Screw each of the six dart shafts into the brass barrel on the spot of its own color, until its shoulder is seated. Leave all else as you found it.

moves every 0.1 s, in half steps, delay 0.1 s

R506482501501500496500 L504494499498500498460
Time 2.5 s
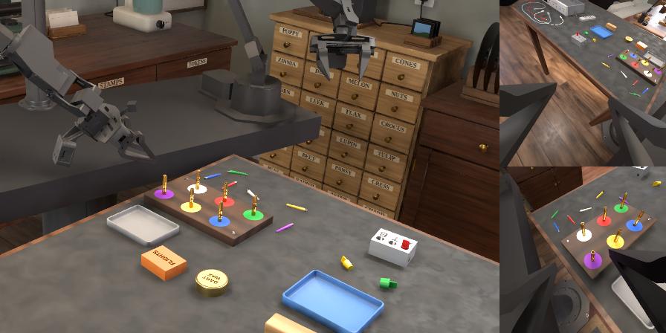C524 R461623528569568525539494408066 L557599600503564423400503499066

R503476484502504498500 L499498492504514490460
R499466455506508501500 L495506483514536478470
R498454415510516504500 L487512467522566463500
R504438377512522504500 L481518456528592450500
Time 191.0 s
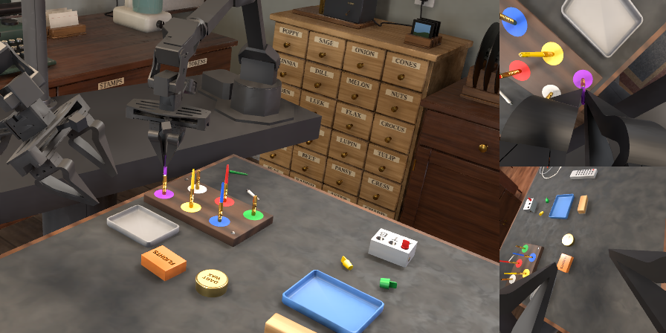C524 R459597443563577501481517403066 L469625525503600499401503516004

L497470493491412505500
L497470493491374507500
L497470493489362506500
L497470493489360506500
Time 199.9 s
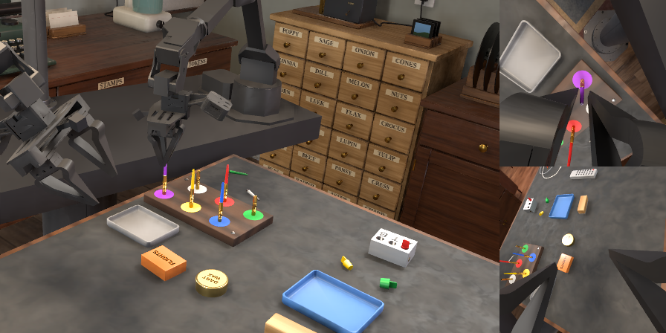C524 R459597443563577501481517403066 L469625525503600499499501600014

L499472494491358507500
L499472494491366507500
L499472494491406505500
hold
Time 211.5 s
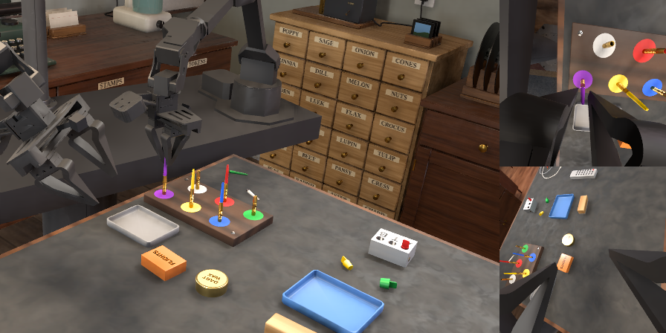C524 R459597443563577501481517403066 L469625524503600498581497441014

L499472494491362507500
L499472494491362507500
L497472495491362507500
L497472495491360507500
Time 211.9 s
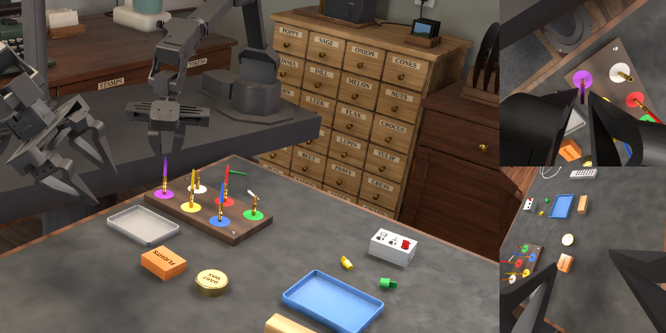C524 R459597443563577501481517403066 L469625524503600498598497520014

L497472495491360507500
L497472493491362507500
L499472496491362507500
L499472496491362507500
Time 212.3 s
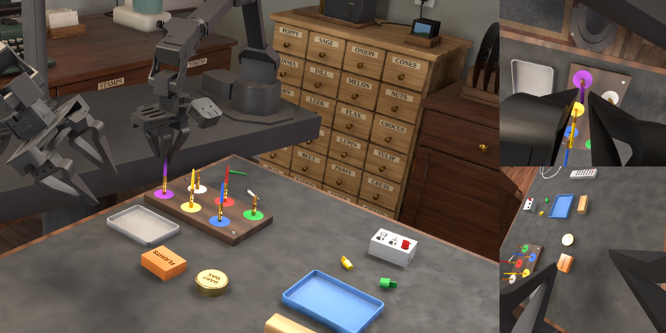C524 R459597443563577501481517403066 L469625525503600498551500586014

L499472496491362507500
L499472496491362507500
L499472496491362507500
L499472494491368507500
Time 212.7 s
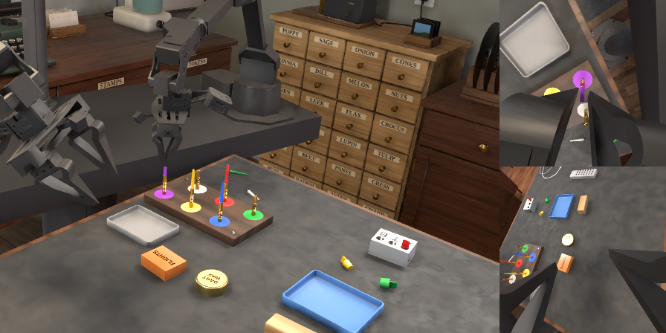C524 R459597443563577501481517403066 L469625525503600498471502596014

L499472494491406505500
hold
hold
L499472494493496503500
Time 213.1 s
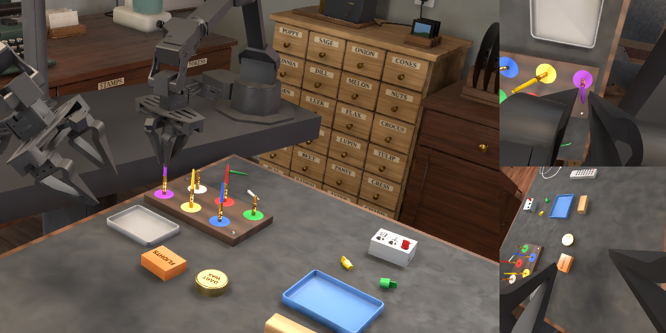C524 R459597443563577501481517403066 L469625525503600498421503562014

hold
L499472494493498503486
hold
hold
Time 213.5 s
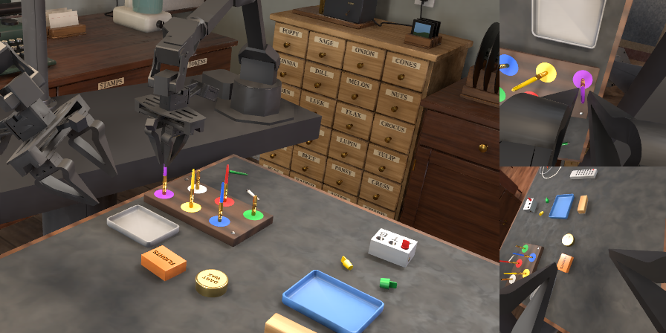C524 R459597443563577501481517403066 L469625525503600498421503561004

hold
L499472494493506503500
L499472494496546501500
L499472494496590499500
L499472494498624500500
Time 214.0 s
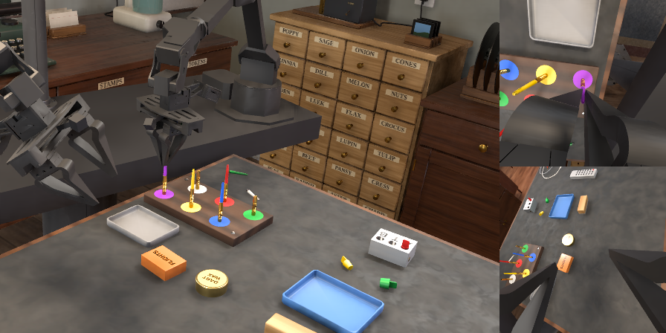C524 R459597443563577501481517403066 L469625525503600498430503571003

L497472491498634500500
L497472493498638498500
L497472493498638498500
L497472493498638498500
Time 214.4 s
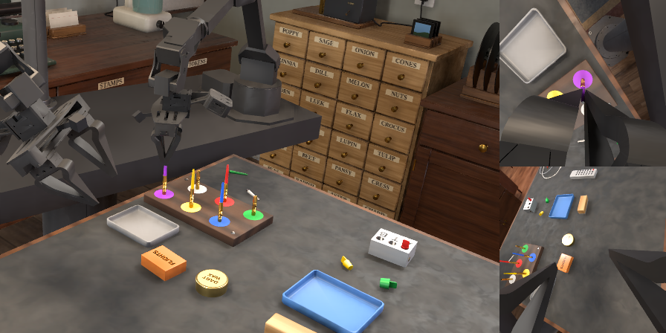C524 R459597443563577501481517403066 L469625525503600498502501600004

L497474493498640498500
L497472493498640498500
L497472495498640498500
L497472495498638498500
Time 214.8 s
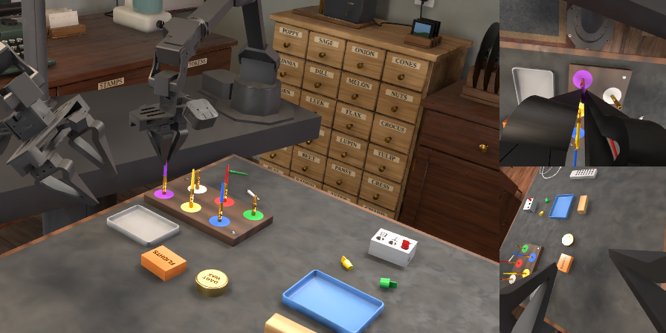C524 R459597443563577501481517403066 L469625524503600498576499565004

L497472495498638498500
L497472495498638498500
L497472495498638498500
L497470495498638498500
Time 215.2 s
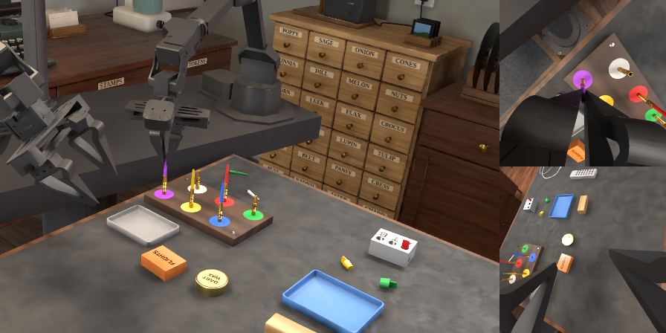C524 R459597443563577501481517403066 L469625525503600498599497488004

L497470495498640498500
L497472495498640498500
L497472493498640498500
L497472493498638498500
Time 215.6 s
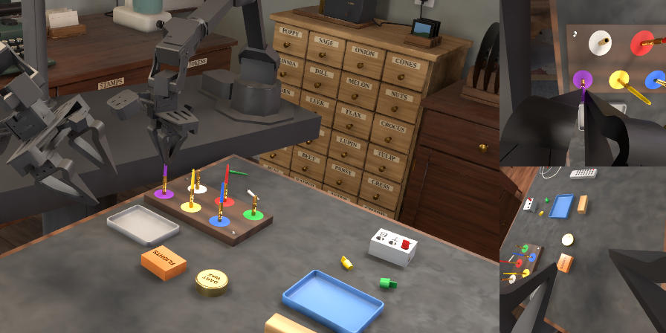C524 R459597443563577501481517403066 L469625525503600498558497418004

L497472493498638498500
L497472493498638498500
L497472493498640498500
L497472495498640498500
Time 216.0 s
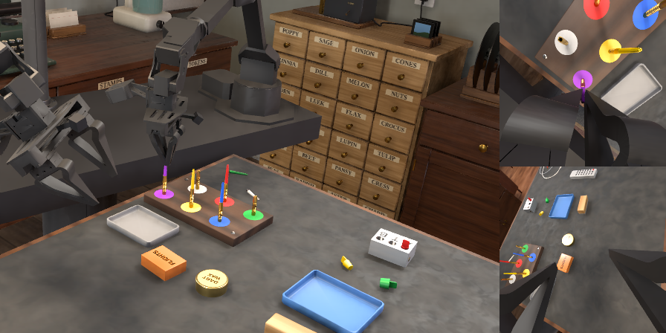C524 R459597443563577501481517403066 L469625525503600498479499402004

L499472496498640498500
L499472496498638498500
L499472494498638498500
L499472494498638498500
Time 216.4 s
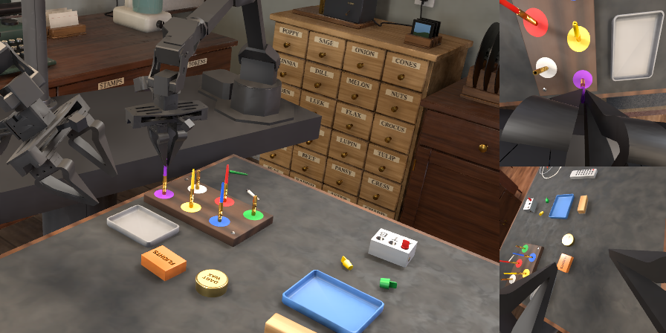C524 R459597443563577501481517403066 L469625525503600498413502450004

L499472494496632497500
L497472493496592499500
L497474493494548501512
hold
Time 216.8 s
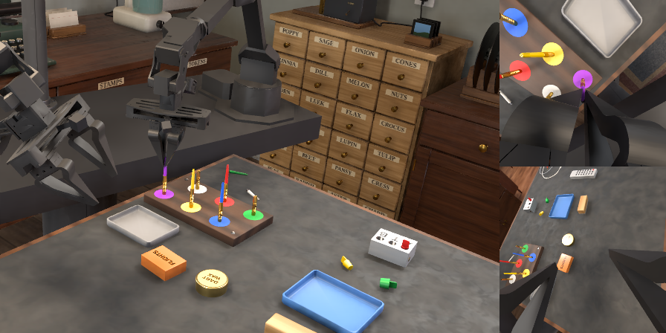C524 R459597443563577501481517403066 L469625525503600499401503516006

hold
hold
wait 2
L497446493493502503503
L495422493489502504500
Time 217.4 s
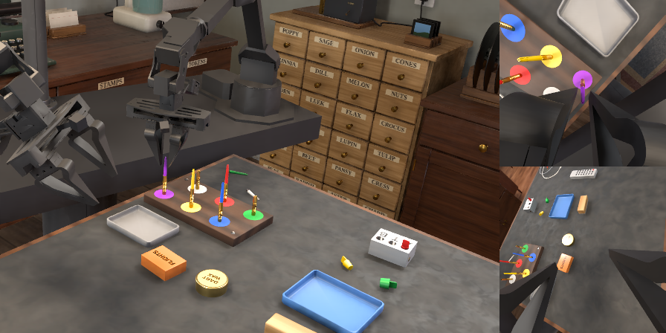C524 R459597443563577501481517403066 L469625525503600498402503519016

L495410491483502505500
L500408490476496508500
L511414492480472511500
L527422496488440514500
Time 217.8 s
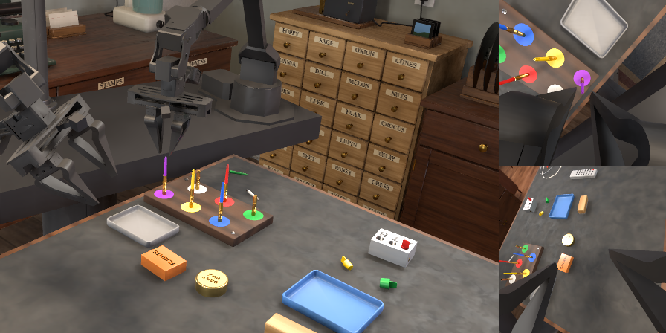C524 R459597443563577501481517403066 L469617524502600494402503519019

L547426498495406515500
L561428502501384516500
L564434506507372517500
L562440506510368516500
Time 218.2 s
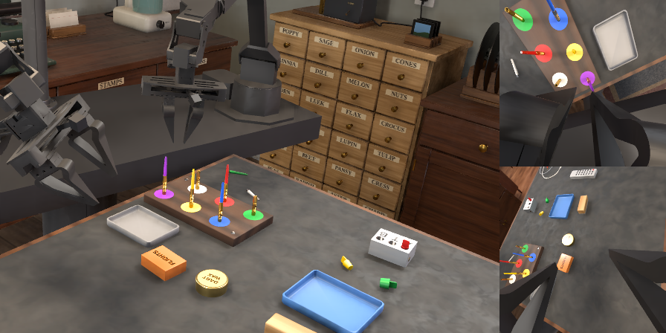C524 R459597443563577501481517403066 L476612525499600495406497465019

L560460504513366510500
L561476502517368507500
L560486504522368504500
L562496506524370502500
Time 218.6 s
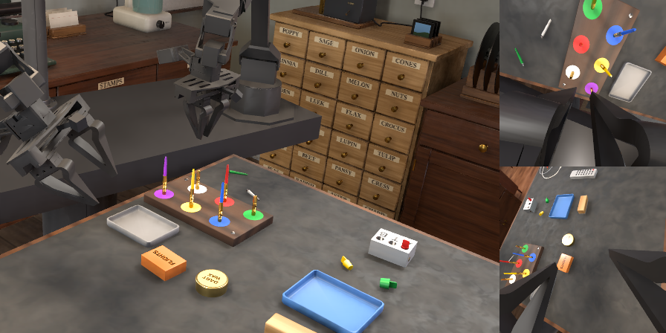C524 R459597443563577501481517403066 L486609526495600503459501409019

L562506508528370501500
L560510508529370497500
L560514506532372493500
L558520505536374490500
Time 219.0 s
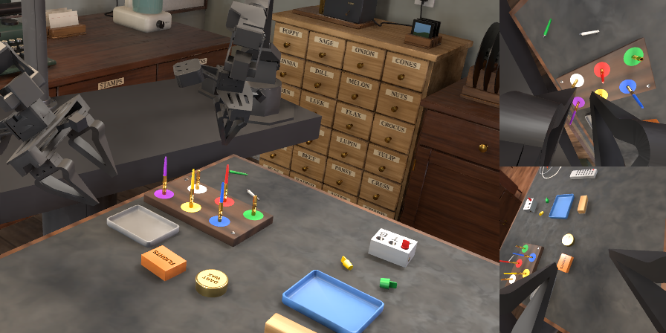C524 R459597443563577501481517403066 L496612528489598515535518408019

L558528503538376488500
L559536501543376485500
L559544499546378481500
L559552501548380479500
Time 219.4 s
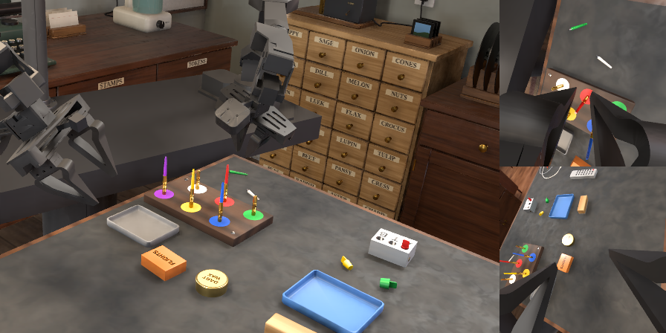C524 R459597443563577501481517403066 L505619530482594529588528462019

L556558503551382476500
L552562502553388476500
L546558503546404477500
L536546502537428482500
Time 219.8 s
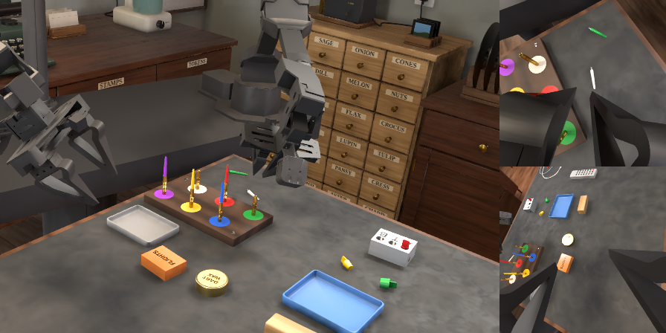C524 R459597443563577501481517403066 L514631531472587541593514534019

L522526500522456489500
hold
hold
L499488492
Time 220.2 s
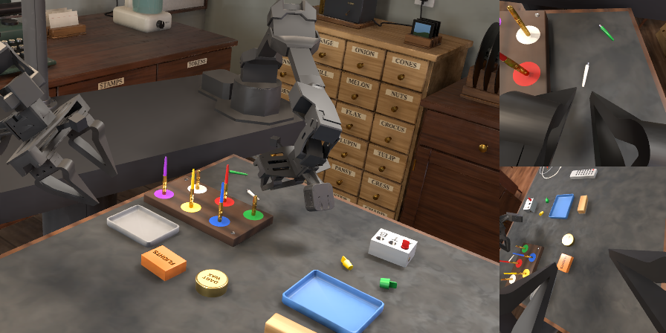C524 R459597443563577501481517403066 L518637532466582546582501558019

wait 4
L491488503494500499500
L482488511492500499500
L477494519490498500500
L475490516488500500500
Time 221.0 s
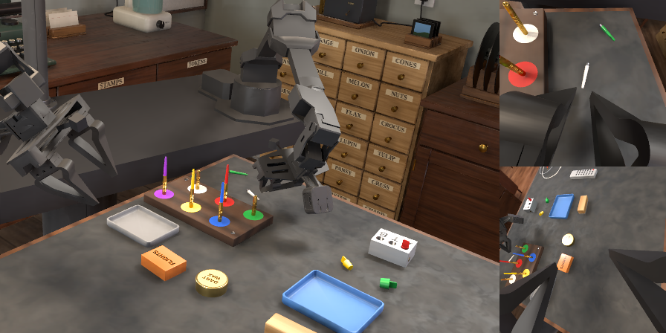C524 R459597443563577501481517403066 L518639534466582546581501558019

L480492511
L487498508
L491506505496500499500
L495512505498500500500
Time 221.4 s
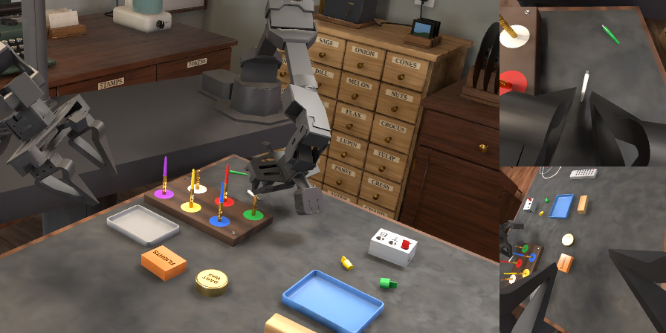C524 R459597443563577501481517403066 L514643538466582545581502558019

L498508502500500500500
hold
hold
hold
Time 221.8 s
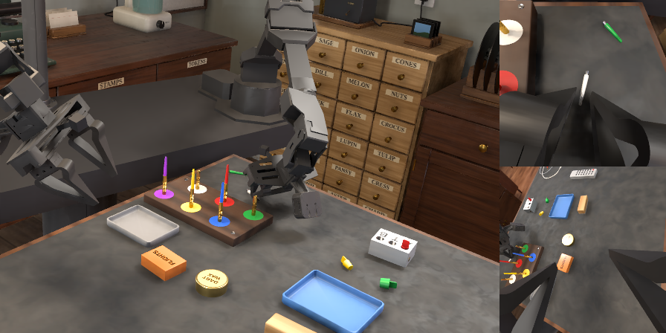C524 R459597443563577501481517403066 L514645539466582545581502559019

L498500500500500500482
hold
L494498497498502502500
L494498497
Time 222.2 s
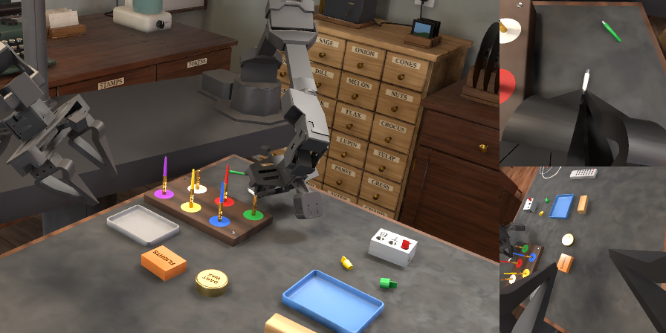C524 R459597443563577501481517403066 L515645539465582546581501559003

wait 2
L503464492494500499500
L508430487490500496500
L500408490489498480500
L487390490484496459500
L467378491478492436500
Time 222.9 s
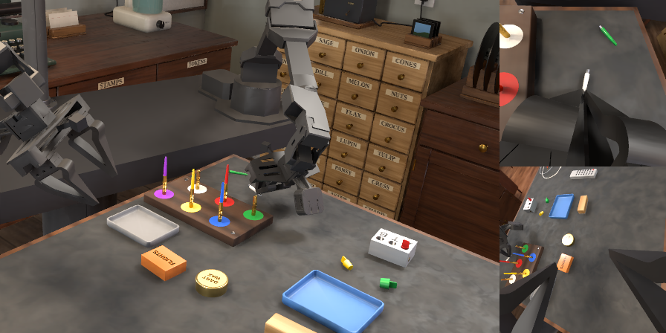C524 R459597443563577501481517403066 L515641539467583545581500559003

L445368491472492421500
L435362489462488413500
L433364491452484411500
L435382491441482413500
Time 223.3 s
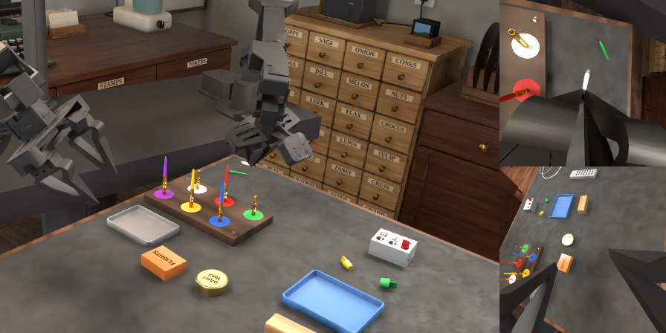C524 R459597443563577501481517403066 L509625538501593536570474566003

L435400489432480418500
L432420485425484423500
L428438480420488428500
L424470480418496434500
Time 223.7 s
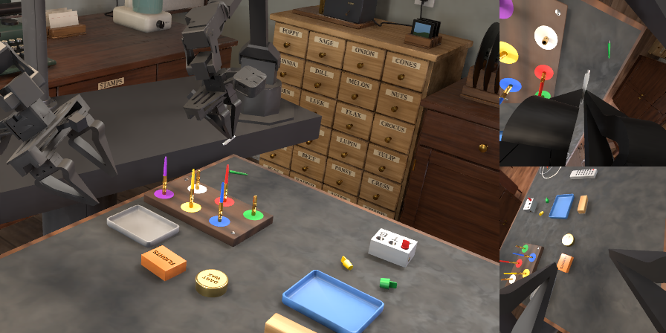C524 R459597443563577501481517403066 L498612538543590509546469584003

L420498481417502438500
L428518482427508450500
L440530484446514461500
L464520486465512476500
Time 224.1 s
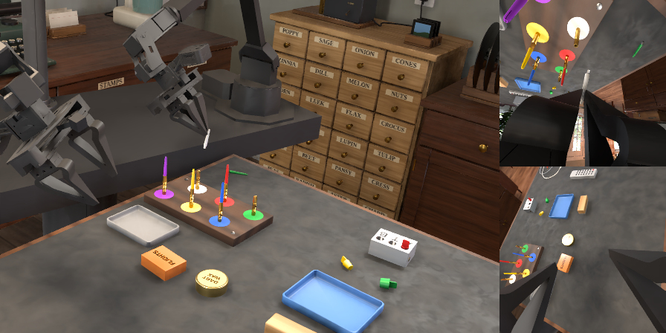C524 R459597443563577501481517403066 L485611535572565476535496593003

L486506488482508487500
L497498491
L501494494
hold
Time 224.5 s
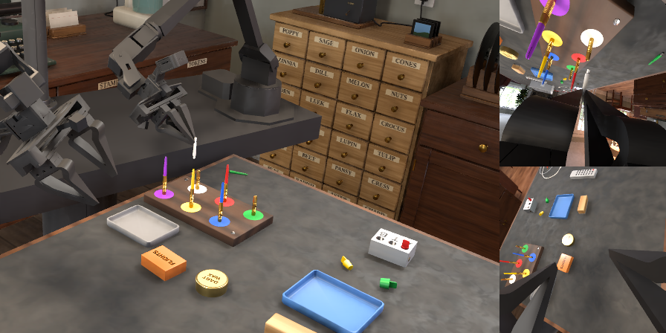C524 R459597443563577501481517403066 L480615534576554464540505591003

hold
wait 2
L510496491494500497500
L516500486492498497500
L521506485493498495500
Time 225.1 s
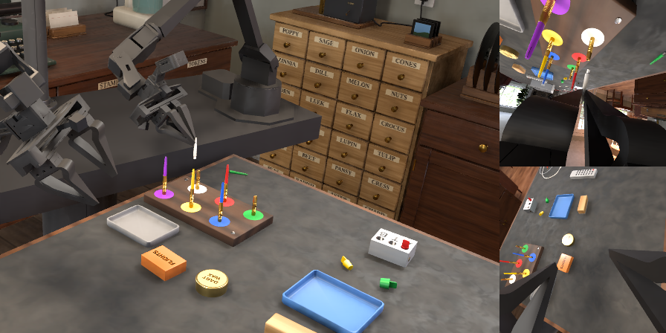C524 R459597443563577501481517403066 L480615534577552463540505591003

L519508485
L512510488
L506508491496500499500
L503504494
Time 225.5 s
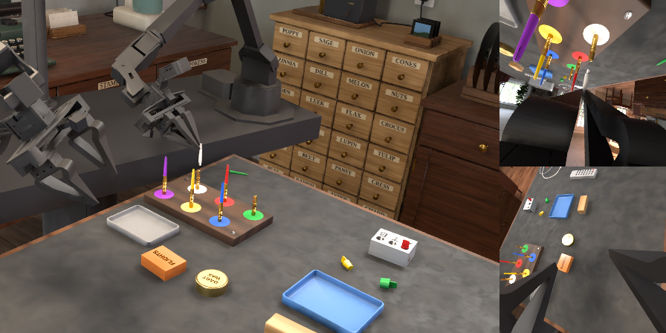C524 R459597443563577501481517403066 L483617532578550463539506592003

hold
hold
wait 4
L498496500
L496500501498500500500
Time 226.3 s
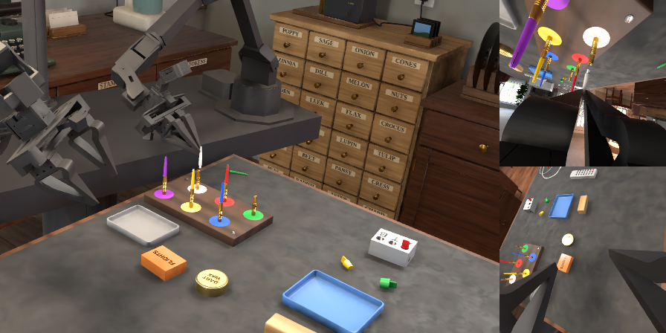C524 R459597443563577501481517403066 L483618532578550463539507592003

L494504501
L494506501
L496506499
L496506499
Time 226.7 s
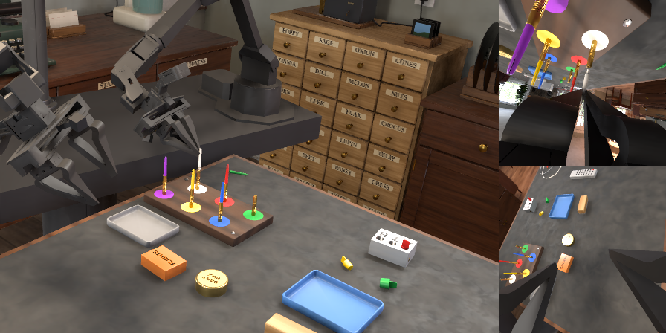C524 R459597443563577501481517403066 L483620532578550463539506592003

L498504498
hold
hold
L498502500
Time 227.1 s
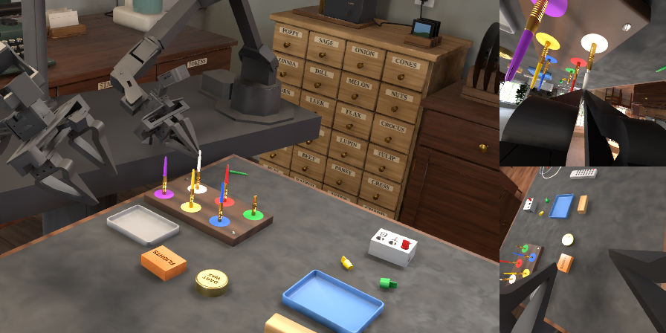C524 R459597443563577501481517403066 L483621532579550463539507592003

L498504502500502500500
hold
hold
L496494499499512504500
L496488497497522506500
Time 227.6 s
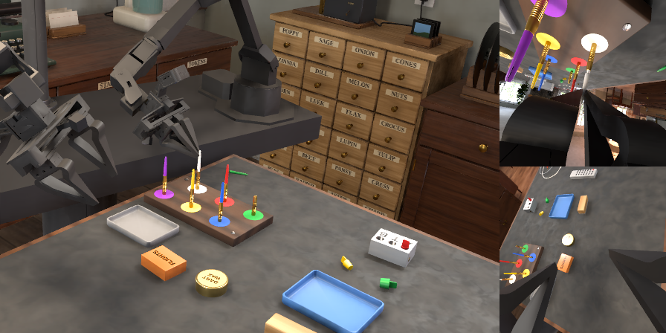C524 R459597443563577501481517403066 L482621532579549463540507592003

L494486499499534506500
L494488499497540506500
L496488499497544504500
L498490500497548504500
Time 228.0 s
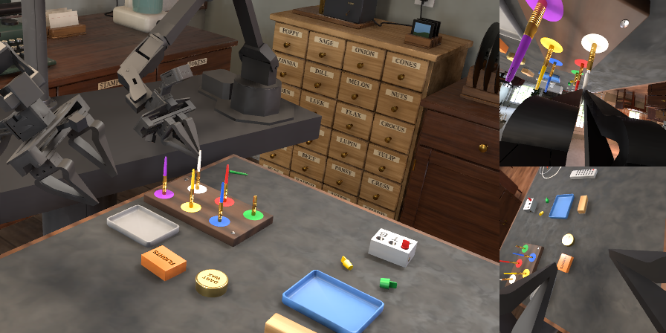C524 R459597443563578501481517403066 L482621532572550452552507585003

L498490500498550502500
L498492500498556502500
L498492498498566502500
L496490497498578502500
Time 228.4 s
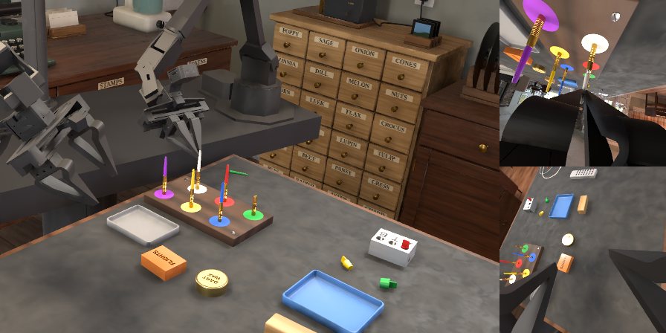C524 R459597443563578501481517403066 L482621532556550434574506567003

L497484495496586501500
L494480497494586499500
L494480497496566499500
L496478497
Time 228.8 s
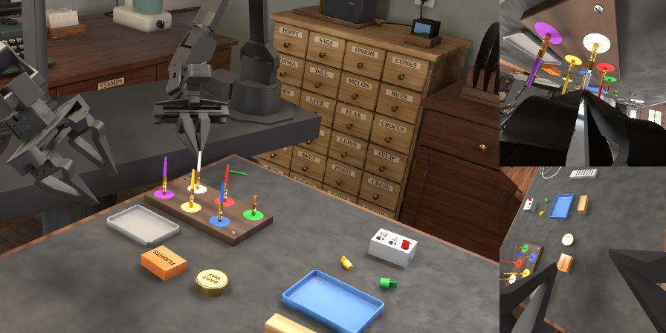C524 R459597443563578501481517403066 L481621532522549416595508529003

L496478497
hold
L497478495493504503517
L497478495493502503500
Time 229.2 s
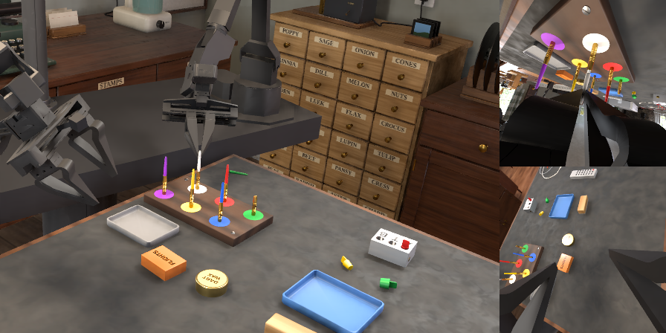C524 R459597443563577501481517403066 L481621532508550414599506513003

hold
hold
L501480496498498502500
L501482496510488502500
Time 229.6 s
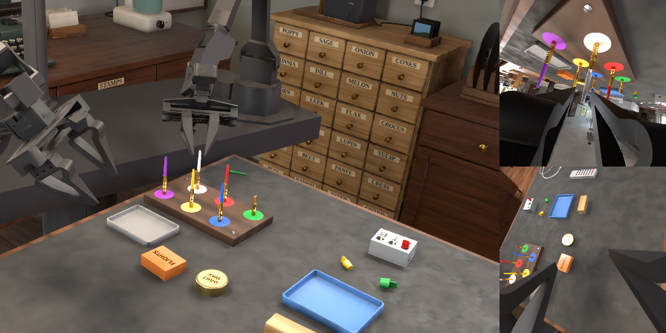C524 R459597443563577501481517403066 L481621532508549413599506512020

L501486492524478504500
L494484489531468509500
L490486488536460516500
L489492490540454519500
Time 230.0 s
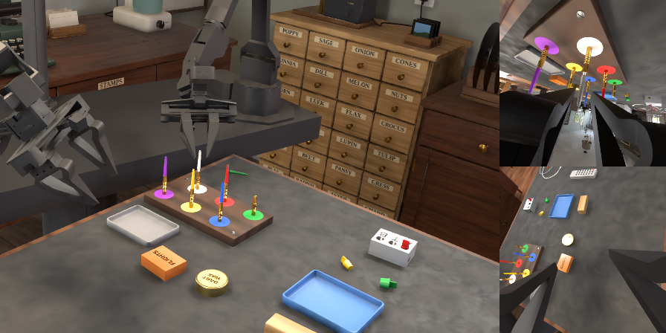C524 R459597443563577501481517403066 L483622532516559421598501521020

L497498493548440526500
L501500494555426535500
L502498498555412547500
L504500499552398555500
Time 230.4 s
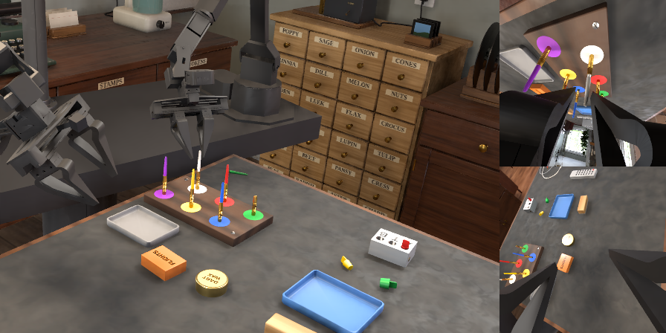C524 R459597443563577501481517403066 L482622531529579446588500548020

L502498500543390560500
L500496500531386558500
L498494498520384552500
L499492496509384544500
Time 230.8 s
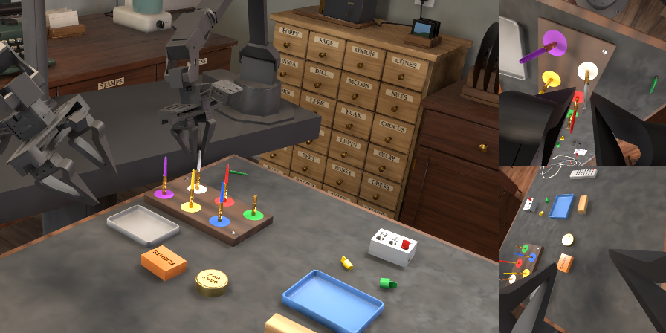C524 R459597443563577501481517403066 L484624532522597486545502590020

L497488495498384534500
L497478493492382527500
L499476494489382516500
L503482496489380508500
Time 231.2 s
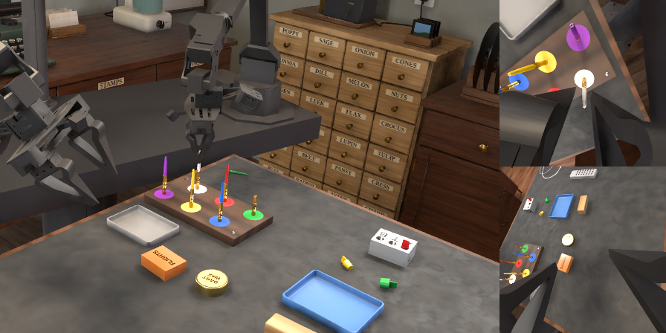C524 R459597443563577501481517403066 L484625532506600500477502597020

L504486501491380503496
L504488501492380499500
L504484499492402499500
L502484498494440499500
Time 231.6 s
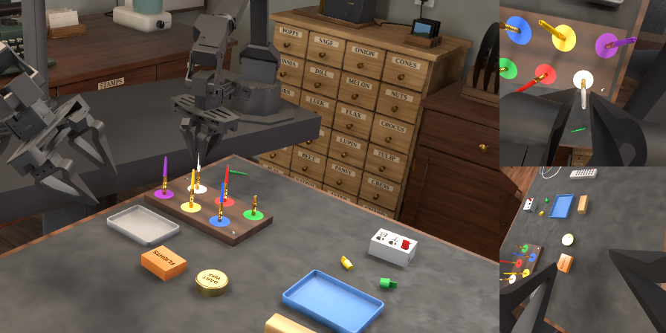C524 R459597443563577501481517403066 L485626533504600501418503558016

hold
hold
hold
hold
